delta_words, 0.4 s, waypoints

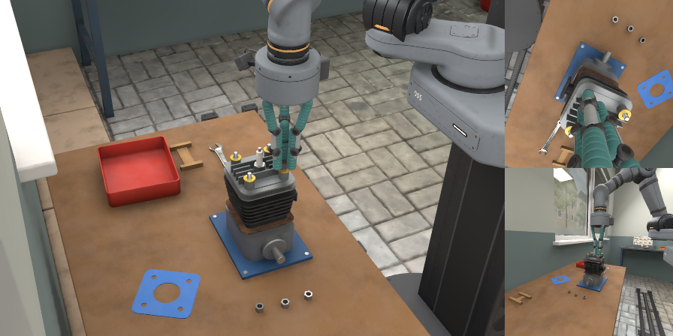R 53 653 879, 0 100 1, 4 1 -100, 12. Base. Camera 852, 0 61 80, 100 0 0

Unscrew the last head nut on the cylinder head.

R tipaway 0 open 15
